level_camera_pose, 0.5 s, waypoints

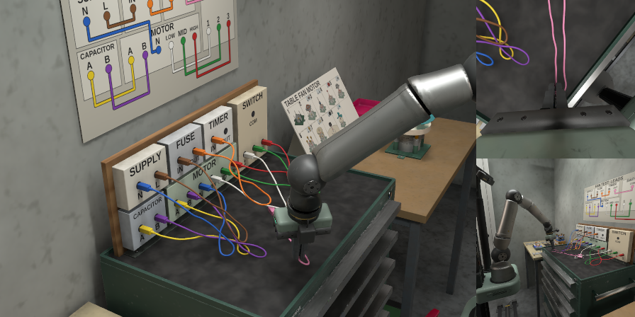R 107 727 1046, -4 97 26, 99 0 15, 2. Camera 1732, -1 43 90, 100 3 0
R527682512496597526599500515002

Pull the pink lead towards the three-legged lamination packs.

R523685498499597526600500504022
